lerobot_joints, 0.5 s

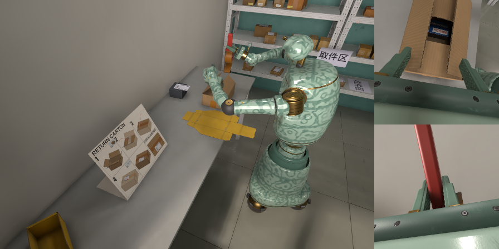R joints 94 73 -88 123 -27 -59 123, 620 -307 1132, 91 12 40, 5 -98 17, 22. L joints 89 18 -65 75 120 -83 -14, 605 -32 946, 2 -69 -73, -100 -3 0, 90. Torso joints 218. Base. Camera 180 1318 1725, 34 -70 -63, -90 -43 0
{"right_j1.pos": 93.6, "right_j2.pos": 72.8, "right_j3.pos": -87.6, "right_j4.pos": 122.6, "right_j5.pos": -26.8, "right_j6.pos": -58.8, "right_j7.pos": 123.2, "right_grip.pos": 20, "left_j1.pos": 88.9, "left_j2.pos": 18.1, "left_j3.pos": -64.6, "left_j4.pos": 75.4, "left_j5.pos": 120.3, "left_j6.pos": -83.4, "left_j7.pos": -13.7, "left_grip.pos": 82, "t1.pos": 218.0, "forward.pos": 0.0, "left.pos": 0.0, "turn_left.pos": 0.0}

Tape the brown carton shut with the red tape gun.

{"right_j1.pos": 88.7, "right_j2.pos": 71.2, "right_j3.pos": -91.4, "right_j4.pos": 120.7, "right_j5.pos": -34.8, "right_j6.pos": -63.6, "right_j7.pos": 130.9, "right_grip.pos": 0, "left_j1.pos": 84.0, "left_j2.pos": 15.6, "left_j3.pos": -65.4, "left_j4.pos": 73.2, "left_j5.pos": 114.8, "left_j6.pos": -78.9, "left_j7.pos": -17.6, "left_grip.pos": 82, "t1.pos": 219.0, "forward.pos": -0.1, "left.pos": 0.1, "turn_left.pos": 0.0}
